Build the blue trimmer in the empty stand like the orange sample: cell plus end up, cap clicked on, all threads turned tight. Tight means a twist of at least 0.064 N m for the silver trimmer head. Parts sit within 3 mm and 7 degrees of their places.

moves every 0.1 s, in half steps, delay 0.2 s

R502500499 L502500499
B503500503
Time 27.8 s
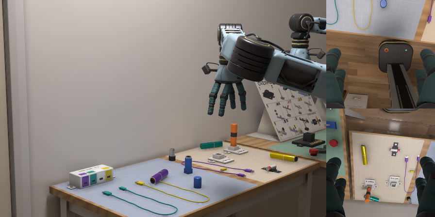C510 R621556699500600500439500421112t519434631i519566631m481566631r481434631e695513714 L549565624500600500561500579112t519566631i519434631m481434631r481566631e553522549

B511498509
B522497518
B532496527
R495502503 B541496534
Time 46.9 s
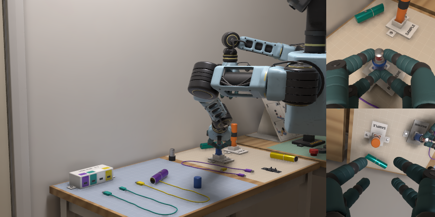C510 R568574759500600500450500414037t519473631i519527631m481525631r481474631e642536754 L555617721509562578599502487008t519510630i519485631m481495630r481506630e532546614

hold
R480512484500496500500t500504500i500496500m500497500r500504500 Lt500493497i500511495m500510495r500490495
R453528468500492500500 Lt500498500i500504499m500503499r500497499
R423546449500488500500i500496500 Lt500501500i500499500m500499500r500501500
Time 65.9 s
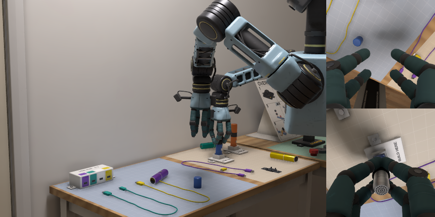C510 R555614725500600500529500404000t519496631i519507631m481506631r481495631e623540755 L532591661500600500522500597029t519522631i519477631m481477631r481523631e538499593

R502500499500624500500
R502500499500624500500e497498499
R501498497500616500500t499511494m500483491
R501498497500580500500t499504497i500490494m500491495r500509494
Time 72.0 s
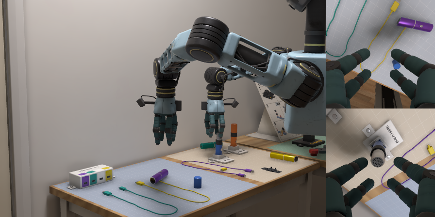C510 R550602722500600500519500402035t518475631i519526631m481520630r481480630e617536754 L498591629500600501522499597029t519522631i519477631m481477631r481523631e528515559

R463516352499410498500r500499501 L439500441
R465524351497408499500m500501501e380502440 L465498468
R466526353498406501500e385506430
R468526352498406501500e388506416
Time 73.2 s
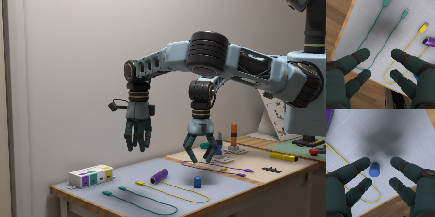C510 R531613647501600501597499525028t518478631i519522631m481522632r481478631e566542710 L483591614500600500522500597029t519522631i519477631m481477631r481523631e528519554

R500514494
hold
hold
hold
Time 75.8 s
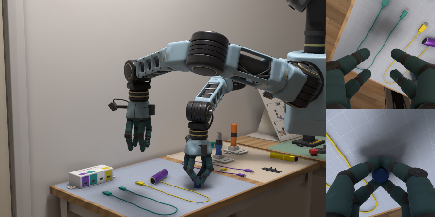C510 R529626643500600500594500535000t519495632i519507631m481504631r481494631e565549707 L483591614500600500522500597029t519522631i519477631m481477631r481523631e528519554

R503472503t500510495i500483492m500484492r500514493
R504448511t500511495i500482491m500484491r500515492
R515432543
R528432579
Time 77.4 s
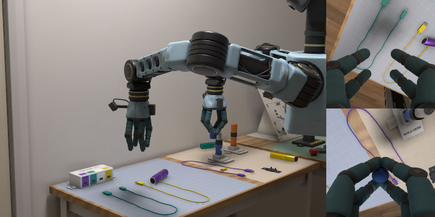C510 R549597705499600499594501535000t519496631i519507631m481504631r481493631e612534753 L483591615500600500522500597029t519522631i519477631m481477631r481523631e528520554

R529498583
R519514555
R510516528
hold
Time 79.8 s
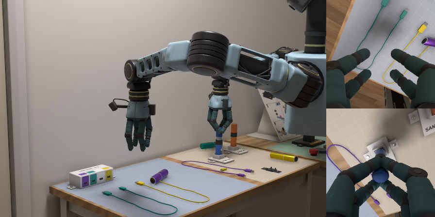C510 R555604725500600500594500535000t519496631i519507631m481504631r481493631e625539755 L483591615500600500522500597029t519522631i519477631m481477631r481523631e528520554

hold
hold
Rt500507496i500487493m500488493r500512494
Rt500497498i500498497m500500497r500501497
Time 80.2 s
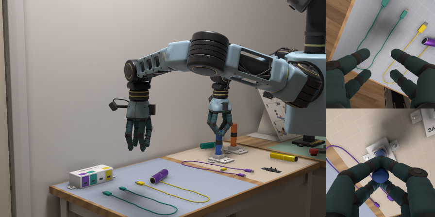C510 R555606725500600500594500535000t519496631i519507631m481504631r481493631e625539755 L483591615500600500522500597029t519522631i519477631m481477631r481523631e528520554

Rt500485500i500511499m500514500r500488500
Rt500482500i500516500m500518500r500484500
R501490497t499483501i500518501m500519501r500484501
R501480497t500500501i500505501m500505501r500499501
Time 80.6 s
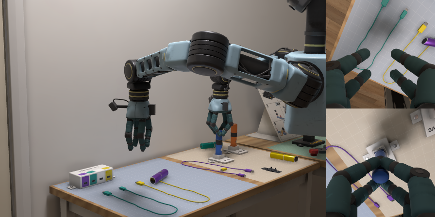C510 R555606726500600500594500535012t519485631i519513630m481513630r481486630e625539755 L483591615500600500522500597029t519522631i519477631m481477631r481523631e528520554

R502470499t500506500i500497500m500497500
R504466499t500505500r500505500
R504472492t500506500i500495500m500495500r500506500
R506482485499500498500t500505500i500495500m500495500r500506500
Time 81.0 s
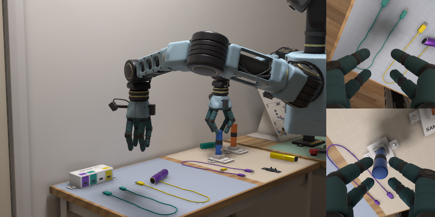C510 R555601726500600500594500535017t519484631i519517631m481517631r481484631e626538755 L483591615500600500522500597029t519522631i519477631m481477631r481523631e528520554

R508492480t500505500i500496500m500495500
R509498478t500506500i500495500m500495500r500506500
R508502480t500505500i500495500m500495500r500506500
R506504487t500505500i500495500m500495500r500506500
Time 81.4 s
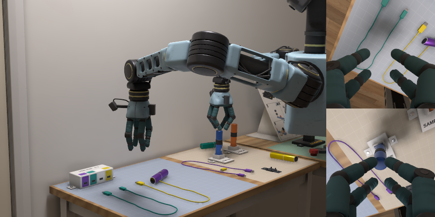C510 R556599723500600500594500535007t519489631i519513631m481512631r481489631e625538755 L483591615500600500522500597029t519522631i519477631m481477631r481523631e528520554

R504506494t500505500i500495500m500495500r500505500
R501506497i500495500m500495500
R501508497t500501499i500499499m500499499r500502499
R502508499t500506498i500492497m500492497r500509496e493494498
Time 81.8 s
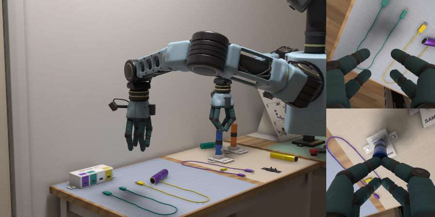C510 R557600721501600500594500535000t519494632i519508631m481508631r481494632e625538755 L483591615500600500522500597029t519522631i519477631m481477631r481523631e528520554

R502514499t500511495i500484492m500484492r500517491
R502518499t500516492i500476487m500476487r500525486
R502524499t500515491i500476486m500476486r500524485
R503526501
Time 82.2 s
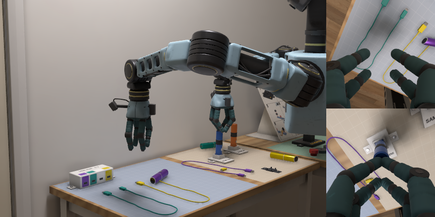C510 R557601721500600501594500535000t519497630i519507631m481506631r481496631e624537755 L483591614500600500522500597029t519522631i519477631m481477631r481523631e528519555

R503526501t500514492i500477487
Ri500477488
hold
R503524503
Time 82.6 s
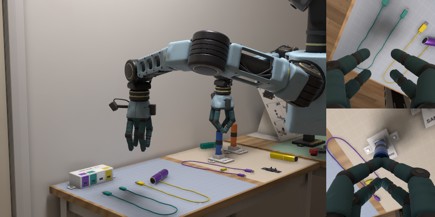C510 R557602720499600502594500535000t519497629i519507629m481506631r481496631e624537755 L483591614500600500522500597029t519522631i519477631m481477631r481523631e528519555

hold
R505518502
R504490501
R504458499497500499500t500514493i500478488m500477487r500523486
R510436492t500503498i500489494m500489493r500510493
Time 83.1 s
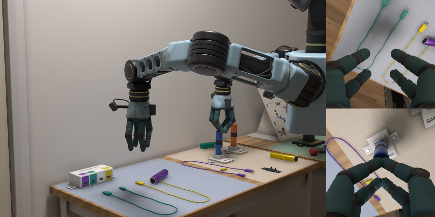C510 R557601721500600501594499535000t519497630i519507630m481506631r481496631e624537755 L483591614500600500522500597029t519522631i519477631m481477631r481523631e528519555

R526430483498500501500t500482502i500513501m500513500r500486500
R548438473t500468501i500529501m500529500r500468500
R562446466t500471501i500531501m500531501r500467501
R574454462t500479499r500475500
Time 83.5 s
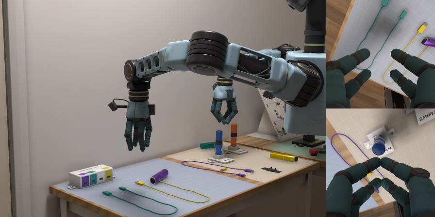C510 R560590718499600500594501534015t519483631i519514631m481514631r481487631e628535755 L483591615500600500522500597029t519522631i519477631m481477631r481523631e528519554

R577460460
R568468464t500496500
R555476470i500502500
R534486482
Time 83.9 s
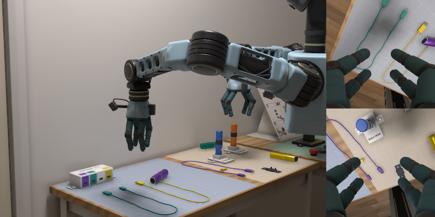C510 R573582712499600500594501535059t519462631i519537631m481537631r481463631e636535755 L483591615500600500522500597029t519522631i519477631m481477631r481523631e528519554

hold
hold
hold
hold
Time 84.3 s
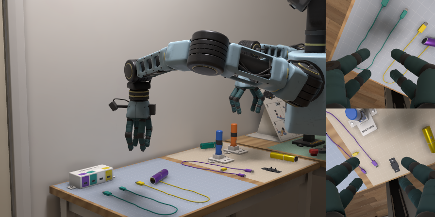C510 R577581709500600500594500535060t519462631i519538631m481538631r481462631e638536755 L483591615500600500522500597029t519522631i519477631m481477631r481523631e528519555

hold
hold
hold
R502498499
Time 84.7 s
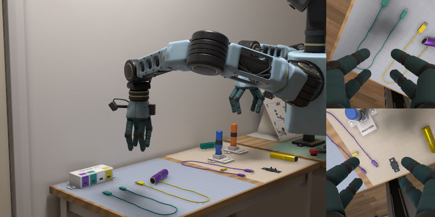C510 R577581709500600500594500535060t519462631i519538631m481538631r481462631e638536755 L483591615500600500522500597029t519522631i519477631m481477631r481523631e528519555

hold
hold
hold
hold
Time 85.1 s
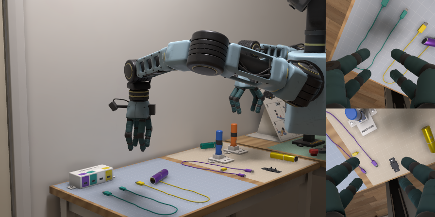C510 R577580710500600500594500535060t519462631i519538631m481538631r481462631e638535755 L483591615500600500522500597029t519522631i519477631m481477631r481523631e528519555

done
